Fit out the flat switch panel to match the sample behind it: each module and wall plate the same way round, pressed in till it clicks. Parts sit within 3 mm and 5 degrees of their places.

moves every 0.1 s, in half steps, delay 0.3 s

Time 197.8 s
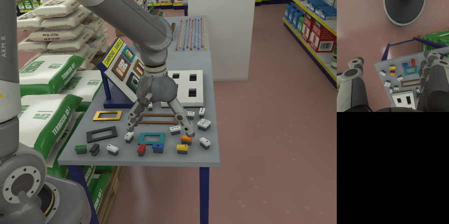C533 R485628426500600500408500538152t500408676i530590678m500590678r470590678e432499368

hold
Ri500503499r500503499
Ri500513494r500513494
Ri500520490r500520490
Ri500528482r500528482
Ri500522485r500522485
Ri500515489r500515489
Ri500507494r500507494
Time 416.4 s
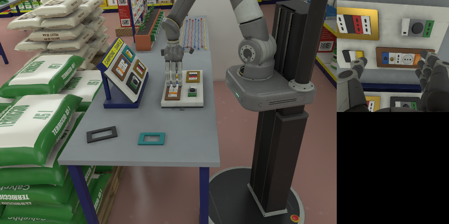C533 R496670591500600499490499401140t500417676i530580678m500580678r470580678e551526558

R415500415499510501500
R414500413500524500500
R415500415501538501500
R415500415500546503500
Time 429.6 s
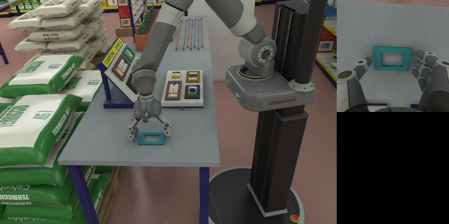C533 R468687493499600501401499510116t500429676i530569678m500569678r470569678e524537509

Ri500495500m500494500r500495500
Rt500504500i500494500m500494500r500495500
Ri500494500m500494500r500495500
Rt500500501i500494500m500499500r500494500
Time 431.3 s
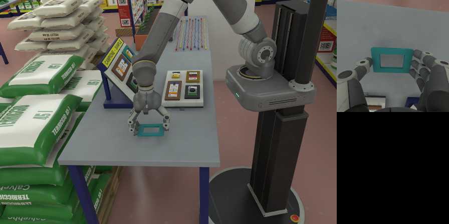C533 R469677495498600500400498504104t500433676i530560678m500561678r470561678e529533512

R528498615501462499500
R526500616501460499500
R525500617501460499500
R526500616501458499500
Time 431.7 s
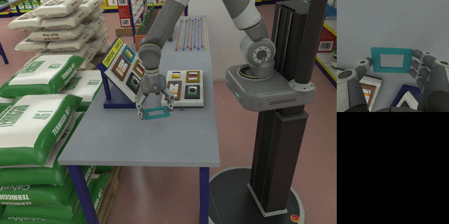C533 R474672520498600500403498477104t500433676i530560678m500561678r470561678e538527525

R528500615500456500500
R528500615500456500500
R526500616501456499500
R526500616501456499500
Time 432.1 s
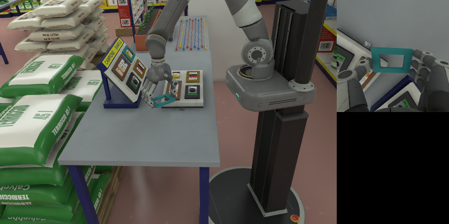C533 R480672546499600499415498447104t500433676i530560678m500561678r470561678e542525536

R526500616501458499500
R526500616503458500500
R525500615501460501500
R526500616500460500500
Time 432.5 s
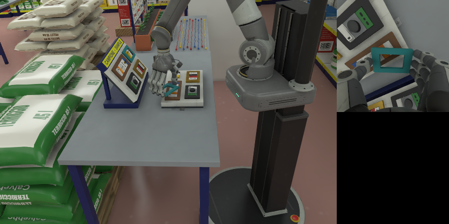C533 R486672569499600498435498424104t500433676i530560678m500561678r470561678e545526549

R526500616501462499500
R526500616503464500500
R525502612501468501500
R526506603500474500500
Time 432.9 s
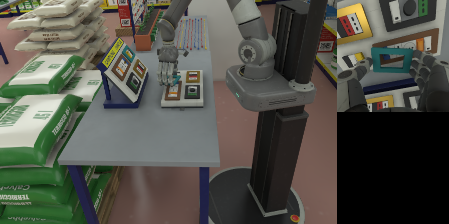C533 R492672599499600498466498406104t500433676i530560678m500561678r470561678e548529561

R519516577501484499500
R509522546503494500500
R503514519503498500500
hold
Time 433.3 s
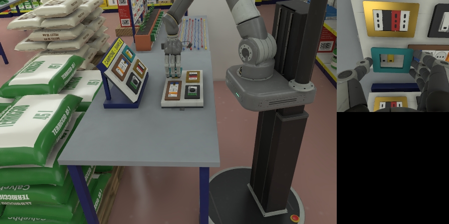C533 R498673620500600498487498401104t500433676i530560678m500561678r470561678e551535575

R500500500
hold
hold
hold
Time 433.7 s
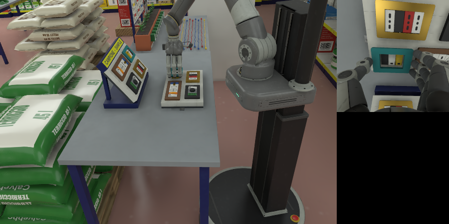C533 R499676627500600499490499401104t500433676i530560678m500561678r470561678e550538579

R506502495511502512500
R509504489519502521500
R509504492513502515500
R501506499
R496508504
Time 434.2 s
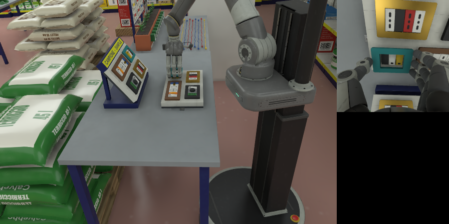C533 R499676626496600502489502401104t500433676i530560678m500561678r470561678e552536577

R496504504499498499500
R497504503492498494500
R496508504488500489500
R496510504489500488500
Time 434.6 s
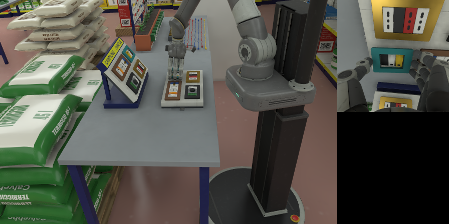C533 R499678626490599508488507401104t500433676i530560678m500561678r470561678e553534576

R497506500495500488500
hold
R500500500
R501500501500500500500
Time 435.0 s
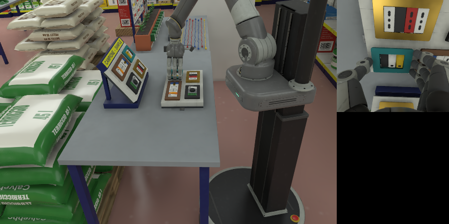C533 R499679627497600501489500401104t500433676i530560678m500561678r470561678e551538579

hold
R499500499
R499506499
R500514500t500514500i500492500m500492500r500493500
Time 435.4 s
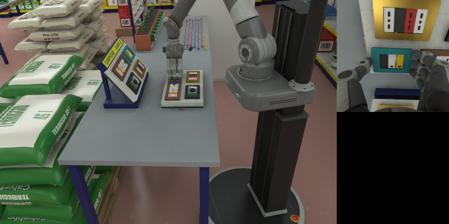C533 R499680627500600500489500401104t500433676i530560678m500561678r470561678e549539580

Rt500505500i500497500m500497500r500498500
Rt500499500i500501500m500501500r500501500
R500506500500500500500t500498500i500502500m500502500r500502500
Rt500497500i500504500m500503500r500503500
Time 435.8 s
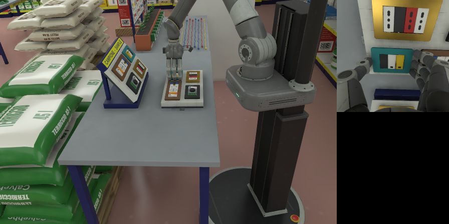C533 R499681626500600500489500401104t500433676i530560678m500561678r470561678e548539580

Rt500497500m500503500r500503500
Rm500503500r500503500
Ri500503500
Rm500503500r500503500
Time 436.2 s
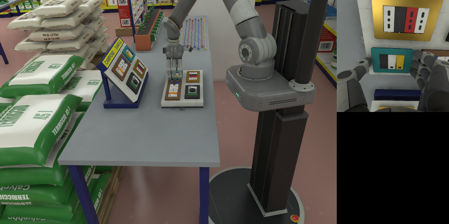C533 R499681627500600499489499401109t500430676i530562678m500563678r470563678e549540581

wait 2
Ri500502501m500502501
hold
Rr500501501
Rm500501500r500500501
Rr500499500
hold
R500504497i500501500
R500492497
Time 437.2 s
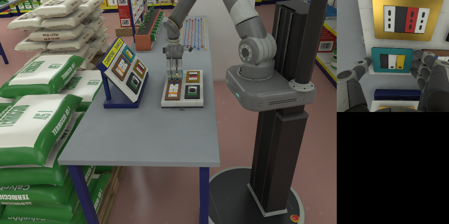C533 R499681627500600499489499401114t500429676i530565678m500566679r470565678e549540581

R500474497
R501448499t500501500i500501499
R503428500t500502500m500499500
R504412510t500503500i500500499
R506404527
R514418557t500502500i500499500
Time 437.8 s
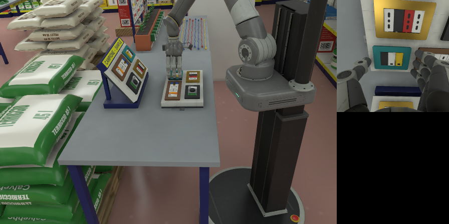C533 R499675626499600500489500401114t500429676i530566678m500566678r470565678e551537578

R520444585
R523472603
R525492609t500501500
R527498610
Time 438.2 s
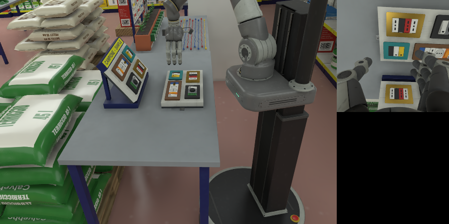C533 R500657631499600500489500401112t500431676i530566678m500566678r470565678e557531572

R527500608
R526502603
R524502599
R519500577
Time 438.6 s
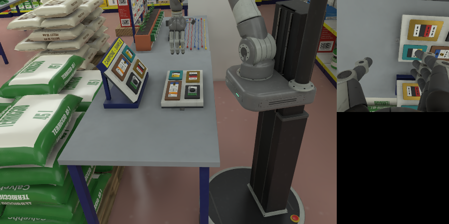C533 R506651656500600499489499401111t500432676i530566678m500566678r470565678e557539584

R514500552
R506500524
R501500507
hold
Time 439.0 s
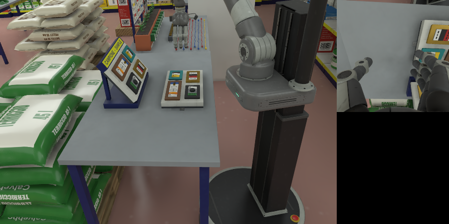C533 R511651677500600499489499401110t500432676i530565678m500566678r470565678e556550596

R500500500501500499500
hold
hold
hold
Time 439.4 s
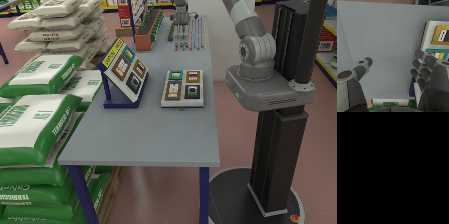C533 R512651681500600500489500401110t500432676i530565678m500566678r470565678e556552598

hold
hold
hold
hold
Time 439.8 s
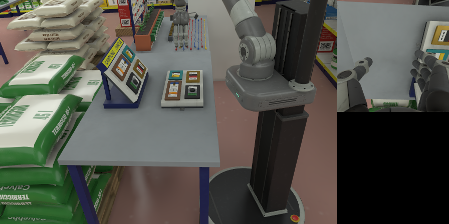C533 R512651681500600500489500401110t500432676i530565678m500566678r470565678e556552597

hold
hold
hold
hold
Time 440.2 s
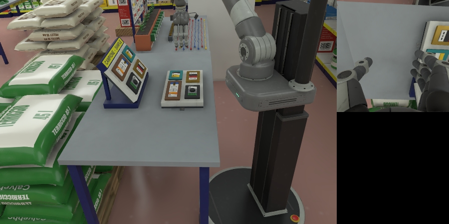C533 R512651681500600500489500401110t500432676i530565678m500566678r470565678e556552597

hold
